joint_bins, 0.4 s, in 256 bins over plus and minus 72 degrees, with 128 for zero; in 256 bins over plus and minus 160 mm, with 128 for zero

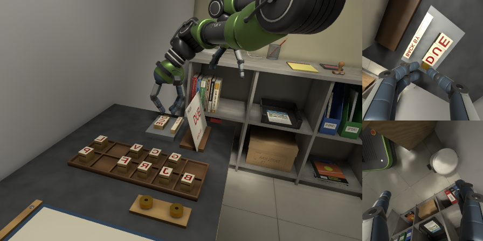R joints 0 42 34 0 -116 0, 613 -222 124, 0 0 -100, 100 0 0, 126, tips 0 -75 146, 12 74 147, -12 74 147. L joints -19 18 62 -40 -75 -93, 570 125 53, -1 -1 -100, 51 86 -2, 14, tips 0 17 146, 12 -15 147, -12 -13 147. Torso joints 742. Base. Camera 39 607 363, 63 -64 -44, -69 -72 8

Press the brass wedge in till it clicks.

128 128 128 128 128 128 255 128 128 128 128 128 128 128 128 128 127 128 126 126 129 131 8 128 124 126 128 131 126 128 131 126 128 128 128 128
